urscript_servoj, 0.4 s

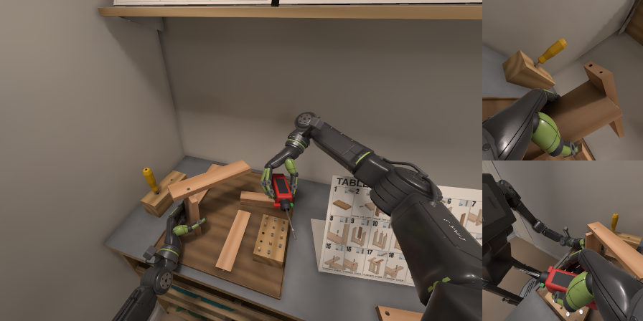R joints 73 37 -65 57 125 -109 -37, 448 -215 229, -72 7 -69, 14 99 -3, 36, tips 15 21 124, 21 72 126, 4 72 125, -12 72 122, -27 71 109. L joints 12 16 -35 79 47 15 66, 559 40 82, 49 -87 9, -87 -49 -1, 82, tips 15 -1 124, 21 -106 124, 4 -90 126, -12 -93 122, -28 -102 104. Torso joints 455. Base. Head -13 38. Camera 108 -21 636, 77 -17 -61, -22 -98 0
servoj([1.2737, 0.6476, -1.1388, 0.9895, 2.1832, -1.9106, -0.6491]) # right
rq_move(160) # right
set_thumb([0.015, 0.021, 0.124]) # right
set_index([0.021, 0.072, 0.126]) # right
set_middle([0.004, 0.072, 0.125]) # right
set_ring([-0.012, 0.072, 0.122]) # right
set_little([-0.027, 0.071, 0.109]) # right
servoj([0.2110, 0.2784, -0.6180, 1.3863, 0.8137, 0.2679, 1.1563]) # left
rq_move(36) # left
set_thumb([0.015, -0.001, 0.124]) # left
set_index([0.021, -0.106, 0.124]) # left
set_middle([0.004, -0.090, 0.126]) # left
set_ring([-0.012, -0.093, 0.122]) # left
set_little([-0.028, -0.102, 0.104]) # left
set_torso([0.455])
set_base([0.000, 0.000, 0.0000])
set_head([-0.2222, 0.6587])

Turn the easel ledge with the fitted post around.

servoj([1.3016, 0.6596, -1.3017, 1.1463, 2.2369, -1.9778, -0.7933]) # right
rq_move(200) # right
set_thumb([0.016, 0.061, 0.108]) # right
set_index([0.021, 0.052, 0.120]) # right
set_middle([0.004, 0.059, 0.121]) # right
set_ring([-0.013, 0.067, 0.120]) # right
set_little([-0.027, 0.068, 0.109]) # right
servoj([0.2097, 0.2779, -0.6181, 1.3864, 0.8173, 0.2675, 1.1609]) # left
rq_move(76) # left
set_thumb([0.015, -0.056, 0.115]) # left
set_index([0.019, -0.080, 0.129]) # left
set_middle([0.006, -0.076, 0.122]) # left
set_ring([-0.011, -0.086, 0.122]) # left
set_little([-0.030, -0.093, 0.108]) # left
set_base([0.000, 0.000, 0.0001])
